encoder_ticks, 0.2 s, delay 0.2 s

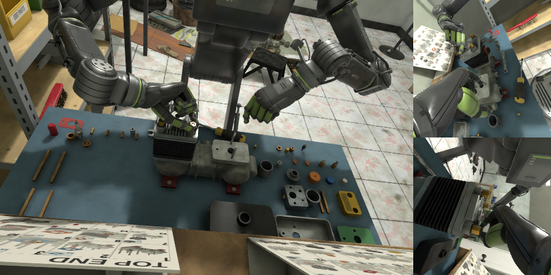R joints 54 46 -55 86 130 -78 -147, 468 -114 219, 35 76 -54, -90 44 4, 0, tips 15 41 122, 15 62 124, 7 44 66, -9 40 59, -21 41 53. L joints 40 40 -46 125 67 -77 -7, 371 73 182, -1 0 -100, -31 95 0, 39, tips 15 -10 124, 15 -84 125, 7 -43 74, -10 -40 66, -21 -39 60. Torso joints 452. Base. Camera 891 -154 662, -66 13 -74, -1 98 18
2658,2574,1417,3024,3522,1156,376,0,15,41,122,15,62,124,7,44,66,-9,40,59,-21,41,53,2508,2506,1521,3466,2812,1169,1964,39,15,-10,124,15,-84,125,7,-43,74,-10,-40,66,-21,-39,60,452,0,0,2048

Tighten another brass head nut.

2634,2618,1415,3096,3519,1250,417,0,25,89,85,30,6,78,7,44,63,-10,41,57,-21,41,51,2506,2507,1520,3464,2810,1171,1962,39,15,-9,125,15,-84,125,7,-43,74,-10,-40,65,-21,-39,60,454,0,0,2048
